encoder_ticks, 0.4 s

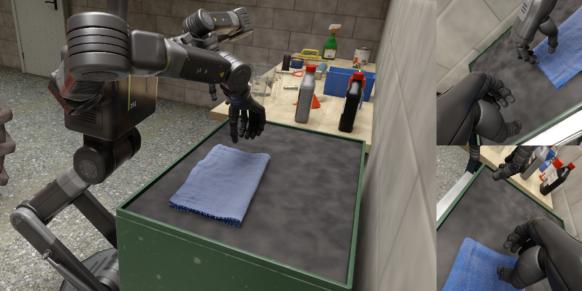R joints -47 139 57 112 129 -40 -23, 423 -78 67, 1 1 -100, 28 96 1, 30, tips 15 24 124, 21 69 126, 4 70 125, -13 70 121, -28 72 109. L joints 120 32 -81 132 87 -93 92, 333 49 124, -3 0 -100, -99 16 3, 30, tips 15 -24 125, 21 -69 125, 4 -70 125, -12 -70 121, -27 -72 109. Torso joints 257. Camera 581 -944 438, -22 88 -42, 96 27 7
1510,3626,2702,3318,3512,1588,1789,30,15,24,124,21,69,126,4,70,125,-13,70,121,-28,72,109,3418,2409,1128,3553,3037,990,3099,30,15,-24,125,21,-69,125,4,-70,125,-12,-70,121,-27,-72,109,257

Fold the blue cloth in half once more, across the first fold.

1501,3618,2692,3324,3501,1599,1784,30,15,24,124,21,70,126,4,70,125,-13,70,121,-28,72,109,3418,2409,1128,3553,3037,990,3099,30,15,-24,125,21,-69,125,4,-70,125,-12,-70,121,-28,-72,109,257
